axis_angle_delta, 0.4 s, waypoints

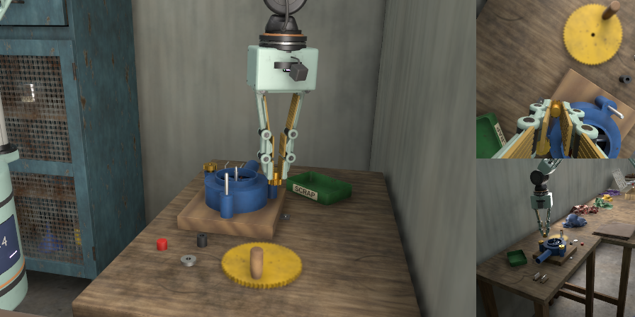R 762 98 128, -2 1 -100, -91 -42 2, 16. Base. Camera 877 -734 407, -22 93 -30, 97 23 1

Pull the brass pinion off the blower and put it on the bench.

position: 5.8 -2.2 -6.4; rotation: -0.16 -0.98 0.15 1.5; gripper: 0.0
base: 0.0 0.0 0.0
